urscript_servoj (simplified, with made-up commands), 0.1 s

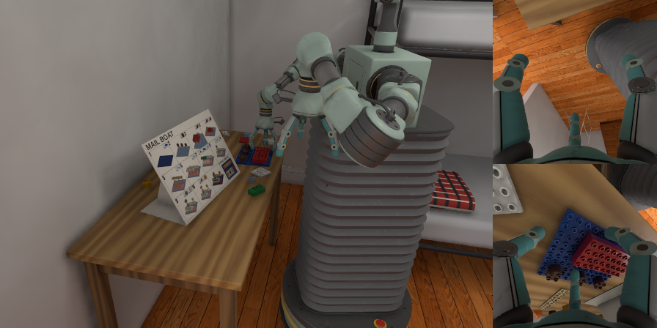R joints 64 79 -99 108 97 -63 -30, 349 -426 32, 3 14 -99, 20 97 14, 101, tips 0 -59 147, 50 30 147, -50 29 147. L joints 86 63 -55 140 -124 145 -67, 300 285 343, 0 0 -100, 0 -100 0, 142, tips 0 82 147, 71 -41 147, -71 -41 147. Torso joints 339. Base. Camera 483 1143 714, -3 -90 -44, -100 2 2
right: servoj([1.1216, 1.3702, -1.7252, 1.8870, 1.6849, -1.1040, -0.5256])
right: rq_move(74)
right: set_thumb([0.000, -0.059, 0.147])
right: set_index([0.050, 0.030, 0.147])
right: set_middle([-0.050, 0.029, 0.147])
left: servoj([1.5070, 1.1048, -0.9622, 2.4384, -2.1610, 2.5287, -1.1757])
left: rq_move(0)
left: set_thumb([0.000, 0.082, 0.147])
left: set_index([0.071, -0.041, 0.147])
left: set_middle([-0.071, -0.041, 0.147])
set_torso([0.339])
set_base([0.000, 0.000, 0.0000])

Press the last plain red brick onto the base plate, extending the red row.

right: servoj([1.1522, 1.3950, -1.7092, 1.9210, 1.7171, -1.1557, -0.5076])
right: rq_move(73)
right: set_index([0.051, 0.030, 0.147])
set_base([0.000, 0.000, 0.0001])
